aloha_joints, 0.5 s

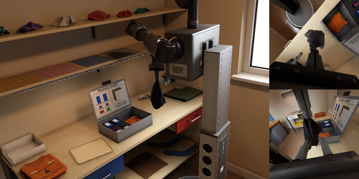R joints 39 59 -77 106 -22 29 36, 392 -171 1038, 2 95 -31, 100 -2 0, 38. L joints 106 -19 -117 96 -56 12 -40, 390 -97 1103, 0 0 -100, 91 42 0, 2. Torso joints 939. Base. Camera -683 1385 1746, 62 -70 -36, -77 -64 -7
[1.854, -0.340, -2.040, 1.684, -0.985, 0.204, -0.690, 0.02, 0.682, 1.032, -1.346, 1.853, -0.392, 0.499, 0.630, 0.34, 0.939, 0.000, 0.000, 0.000]

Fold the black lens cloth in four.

[1.856, -0.339, -2.039, 1.687, -0.986, 0.204, -0.688, 0.00, 0.594, 0.986, -1.358, 1.944, -0.226, 0.271, 0.680, 0.22, 0.938, 0.000, 0.000, 0.000]
